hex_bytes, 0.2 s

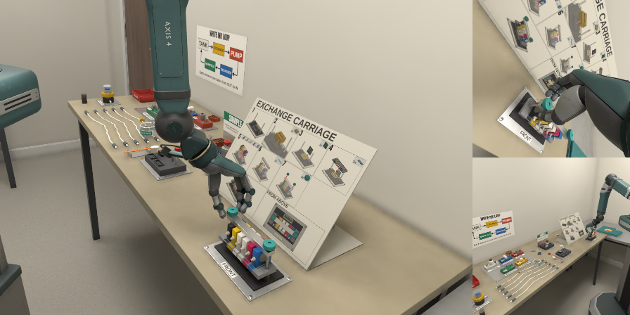R 21 442 678, 19 94 -28, 83 0 55, 32, tips 15 23 124, 24 70 125, 6 70 125. Base. Camera 541, 3 42 91, 100 -7 0

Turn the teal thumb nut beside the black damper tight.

800800800800800800AAF800800800800800800800800800800800800
